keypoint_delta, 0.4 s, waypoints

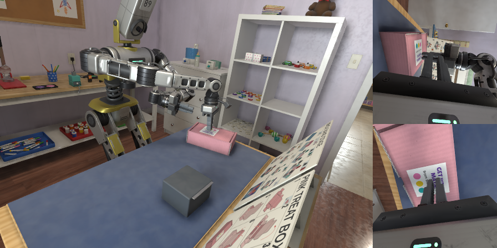R 157 395 870, 8 100 -4, -42 0 -91, 6. L 61 344 953, 95 13 -28, 8 -98 -20, 11. Base. Camera 494, 4 41 91, 99 -11 0

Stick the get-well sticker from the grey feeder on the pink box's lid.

R505513511521501545480500455 L500500500500499500500499500 B500500500
